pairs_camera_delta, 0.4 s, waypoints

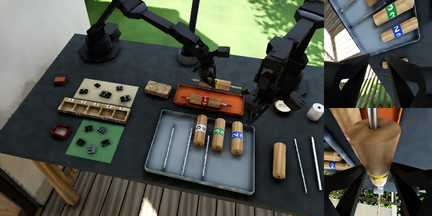R 224 -107 1062, 49 74 47, 24 -63 74, 39. L 290 42 796, -7 81 59, 66 -40 63, 30. Camera 833, 1 -64 -77

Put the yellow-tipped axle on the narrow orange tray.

R: position x=+2 y=+2 z=+2 rotation rx=-0.4 ry=+0.4 rz=-0.3 grip=-5 | L: position x=+0 y=+0 z=+0
